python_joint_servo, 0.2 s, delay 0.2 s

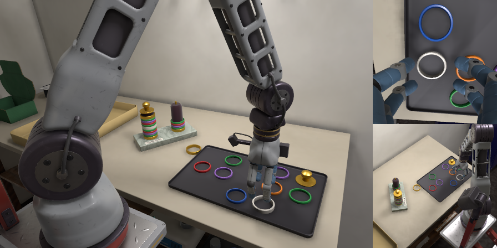R joints 39 28 128 1 25 -46, 613 -267 64, 0 1 -100, 99 11 0, 54, tips 19 -35 146, 18 35 147, -18 35 147, -18 -35 147. Torso joints 406. Base. Camera 60 -411 524, 75 49 -44, 52 -85 -7
arm.servo_j([0.682, 0.488, 2.230, 0.009, 0.430, -0.802])
arm.gripper.move(0.054)
arm.move_thumb(0.019, -0.035, 0.146)
arm.move_index(0.018, 0.035, 0.147)
arm.move_middle(-0.018, 0.035, 0.147)
arm.move_ring(-0.018, -0.035, 0.147)
torso.move(0.406)
base.move(0.000, 0.000, 0.000)

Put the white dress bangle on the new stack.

arm.servo_j([0.701, 0.503, 2.228, -0.004, 0.414, -0.808])
arm.move_middle(-0.018, 0.036, 0.147)
arm.move_ring(-0.018, -0.036, 0.147)
